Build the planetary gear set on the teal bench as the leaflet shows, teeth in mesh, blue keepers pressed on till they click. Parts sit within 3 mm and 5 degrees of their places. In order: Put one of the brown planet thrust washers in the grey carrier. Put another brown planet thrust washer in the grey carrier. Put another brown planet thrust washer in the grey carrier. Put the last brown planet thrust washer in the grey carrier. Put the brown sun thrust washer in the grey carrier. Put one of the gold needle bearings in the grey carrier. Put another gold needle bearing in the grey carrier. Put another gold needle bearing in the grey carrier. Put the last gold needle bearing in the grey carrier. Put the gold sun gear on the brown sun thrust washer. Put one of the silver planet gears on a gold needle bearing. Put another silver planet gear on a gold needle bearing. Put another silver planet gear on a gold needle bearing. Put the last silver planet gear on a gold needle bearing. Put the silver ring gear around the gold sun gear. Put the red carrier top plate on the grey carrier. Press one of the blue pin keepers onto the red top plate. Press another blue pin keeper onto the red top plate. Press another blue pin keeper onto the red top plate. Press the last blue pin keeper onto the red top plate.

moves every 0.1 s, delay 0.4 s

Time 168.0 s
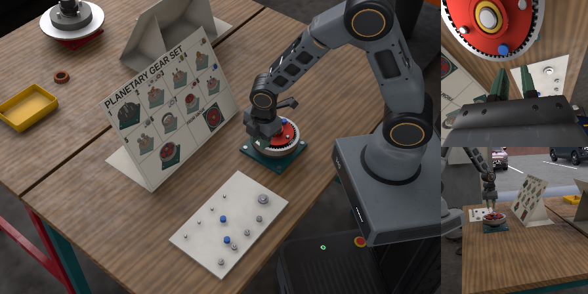C549 R530769487500600500569500428025e579651475

R475514456
R474514457
R474514457
R476514459
R483513470
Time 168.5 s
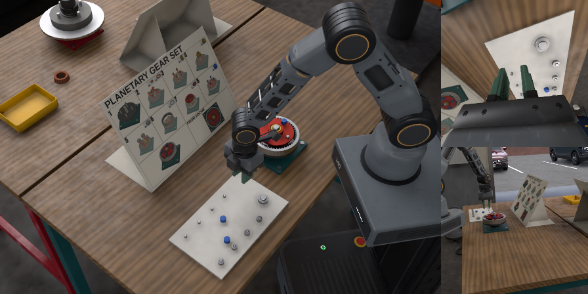C549 R519775466500600500569500428025e567658465

R490512482
R495508493
hold
hold
hold
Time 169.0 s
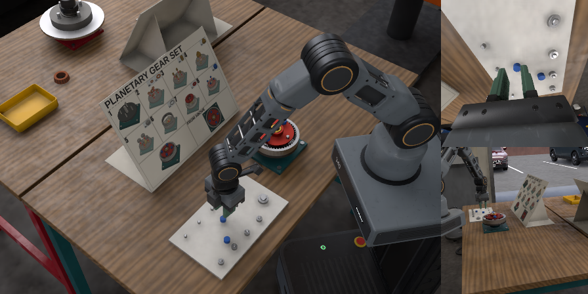C549 R505783442500600500569500428025e558668453

hold
R503505503
R506510506
R505515505
R502515502
R500510500
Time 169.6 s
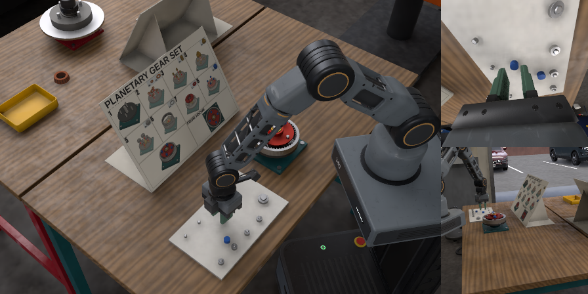C549 R504785440500600500569500428025e557670452

hold
hold
R501500500500500500483
hold
R500500500
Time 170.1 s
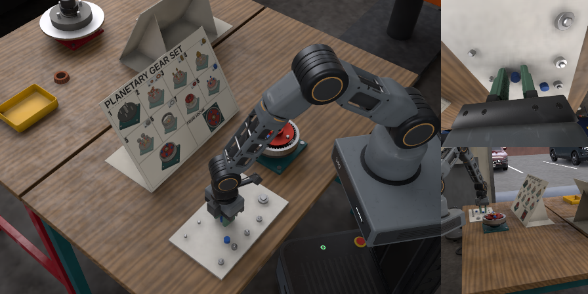C549 R506791442500600500569500428025e554673452

hold
hold
hold
hold
hold
R500488501
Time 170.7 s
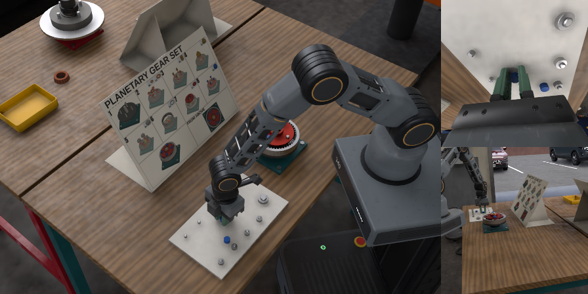C549 R506791442500600500569500428016e554673452

R501477503500499500500
R506473515500491500500
R512477529500483500500
R516482540500477500500
R519486545500474500500
R520488547500473499500
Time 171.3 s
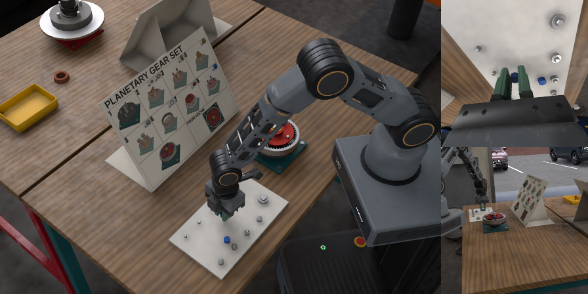C549 R506785443500600500571500429016e557670453

R520489548501473499500
R520489549501473500500
R520488548500473500500
R521488548500472499500
R520489548501472499500
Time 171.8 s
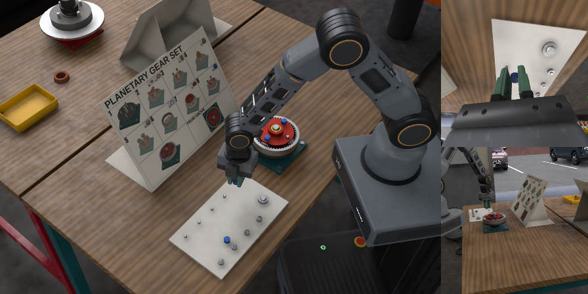C549 R515776466500600499594500467016e565660465

R520489548501472500500
R520488548501473500500
R520488548501473499500
R519490545500474499500
R514496534500481500500
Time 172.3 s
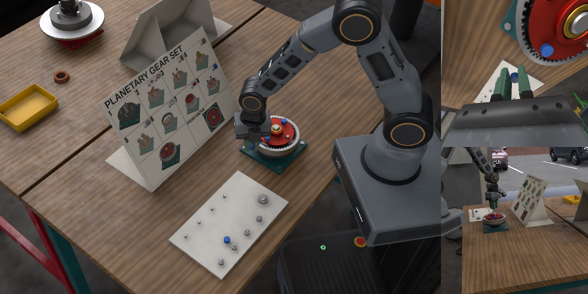C549 R526770492499600499598501518016e574654477

R508502521501489500500
R503504509501495499500
hold
hold
hold
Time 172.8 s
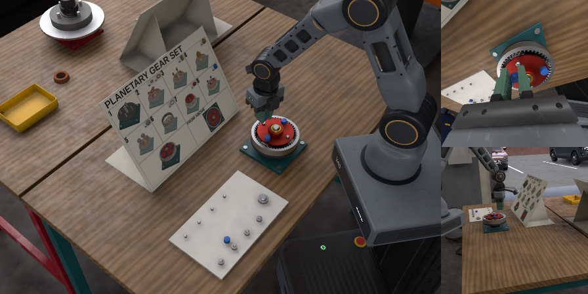C549 R535766513499600499582501557016e582652486

hold
R500506500
R500512500
R500513500
R500510500
R500509499
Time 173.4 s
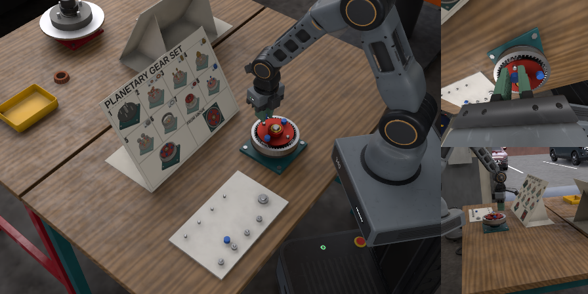C549 R535767515500600500581500559016e581652487

R500509500
R500509500
R500508500
R500508499
hold
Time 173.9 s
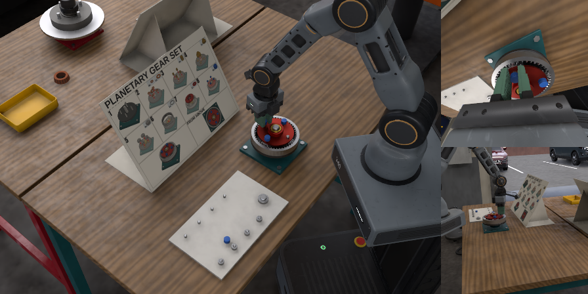C549 R535773515500600500581500559016e578655489

R500508499500499500500
hold
R500508499500500500500
R500507499
R500502499
R500498499
